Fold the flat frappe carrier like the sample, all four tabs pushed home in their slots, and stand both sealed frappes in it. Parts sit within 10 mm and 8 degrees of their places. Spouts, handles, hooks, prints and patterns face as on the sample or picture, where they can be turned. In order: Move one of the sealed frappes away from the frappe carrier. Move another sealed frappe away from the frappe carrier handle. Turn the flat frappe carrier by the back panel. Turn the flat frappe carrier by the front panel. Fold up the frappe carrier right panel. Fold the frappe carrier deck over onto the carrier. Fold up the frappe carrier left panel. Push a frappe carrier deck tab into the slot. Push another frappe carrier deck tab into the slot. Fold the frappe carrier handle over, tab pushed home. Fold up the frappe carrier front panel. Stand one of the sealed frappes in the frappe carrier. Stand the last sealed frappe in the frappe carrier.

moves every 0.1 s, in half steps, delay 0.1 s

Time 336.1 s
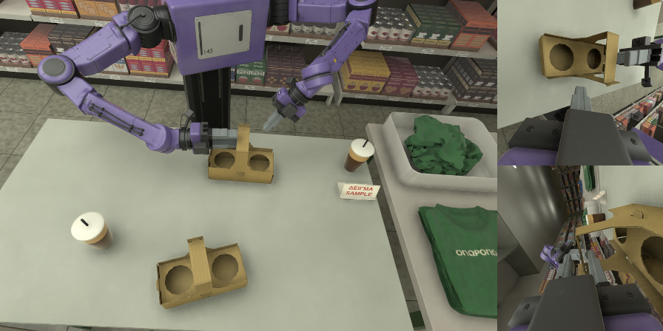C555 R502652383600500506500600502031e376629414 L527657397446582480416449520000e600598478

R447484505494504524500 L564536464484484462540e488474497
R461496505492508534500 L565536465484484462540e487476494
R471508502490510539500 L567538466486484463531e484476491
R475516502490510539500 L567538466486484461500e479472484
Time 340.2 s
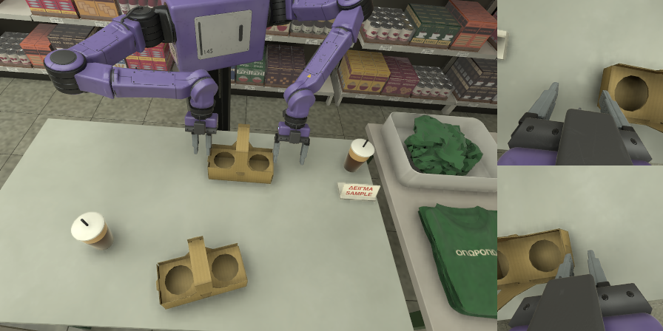C555 R475677387498594465400500505030e393614400 L547681384498591458400500505080e589589467

R488496502 L509496500
R478492501e477508514 L522492499
R472490503e470506518 L529490499
R477494503 L522492499
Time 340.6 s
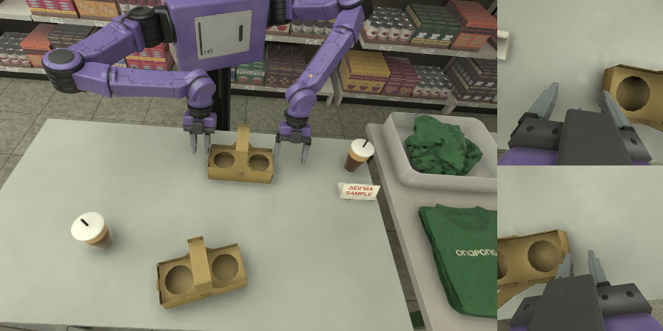C555 R473676387498594465400500505031e391614401 L549680384498591458400500505080e590589468

hold
R498500499
hold
hold
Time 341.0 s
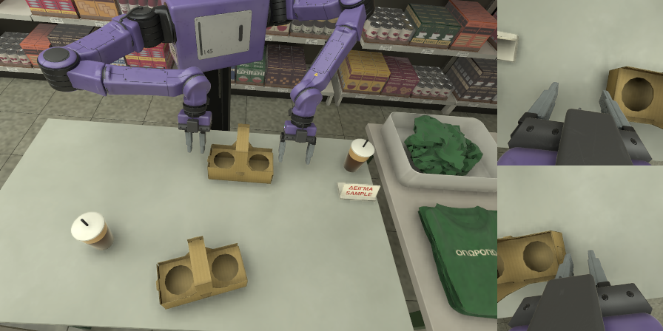C555 R471675387499594465400500505031e388615403 L552679383498591458400500505080e591590470

R497488501 L504488502
R491474500 L508474501
R485450495 L517448501500498500500
R478428486 L523428501500496500500e512478532
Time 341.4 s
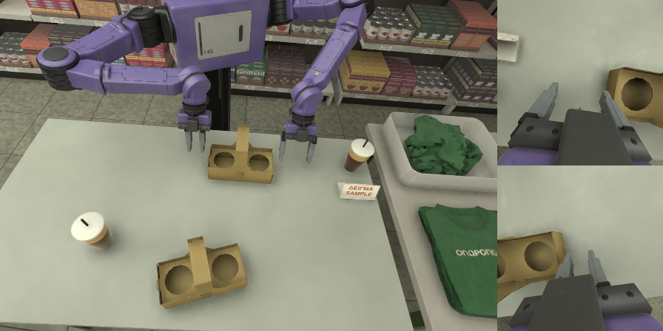C555 R470673387499594466400500505031e387614404 L552677383498591458400500505080e592589471

R473412466500498500500 L533406504500494500500e516474539
R468406449 L540396504500492500500e515472546
R464406436497496501500 L548390506500490500500e510468546
R461412429497496501540 L554396506500488500514e510472546
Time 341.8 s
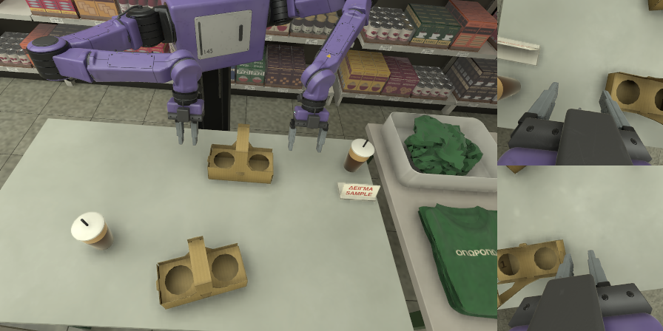C555 R465658382499594465400501504031e382609408 L558661384499591458400500502080e594584478

R451436417496496500540 L576422511500484500500e515484546
R441464409496496500540 L597454518501480498500e521498546
R433486403496496500531 L612482523503476499500e526508546
R429496402496496500500 L618494525502474501500e527514544
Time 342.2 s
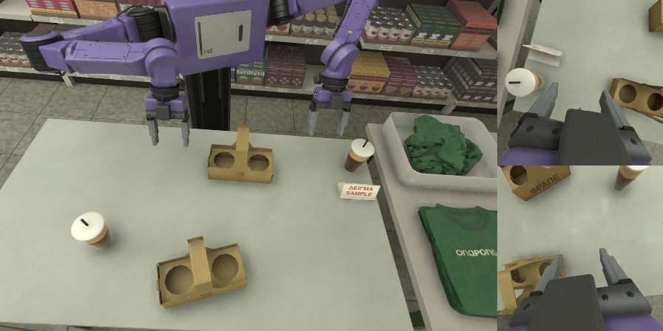C555 R456645367500593464400501501072e377608412 L571646386503590457400500492082e597580487

R424500404496496500500 L616508529500474500500e527518544
R420502408496496500500 L613518532500474500500e524522541
R417500411496496500500 L600532531501478498500e521524533
R413502414496496500500 L582540527501482498500
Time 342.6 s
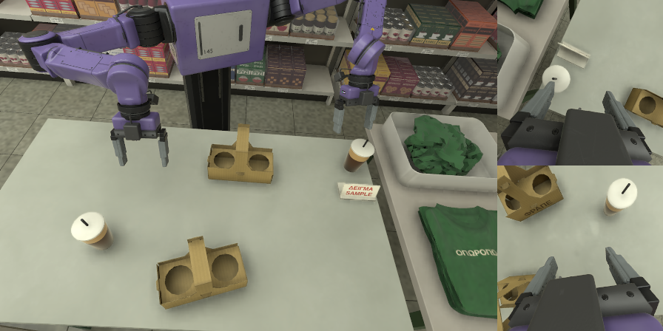C555 R442645349501592462400501498094e373611416 L593646391510591459403499476094e602584496

R412508416496496500500 L553534519501488498500
R411518418496494500500 L526520509
R411530424495496502500
R414538432495496502500
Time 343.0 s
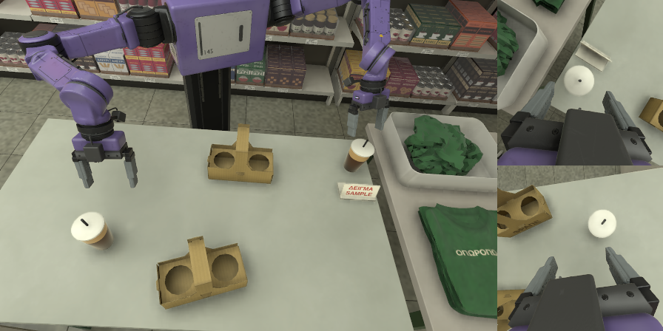C555 R426646333503592460400501495094e371612418 L605652395514591460406500467094e605587499

R433534449
R452526464497498501500 L500500500
R477514483
hold
